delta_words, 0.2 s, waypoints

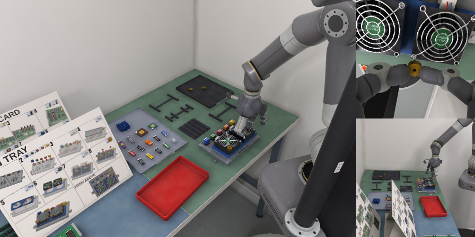R 257 784 886, 0 100 0, 63 0 78, 11, tips 0 -19 158, 30 95 176, 0 15 160, -30 95 177. Base. Camera 885, -2 63 78, 100 3 0

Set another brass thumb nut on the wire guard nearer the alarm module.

R down 14 tipaway 0 close 11t500505497i500500500m500492496r500501499 B499500500
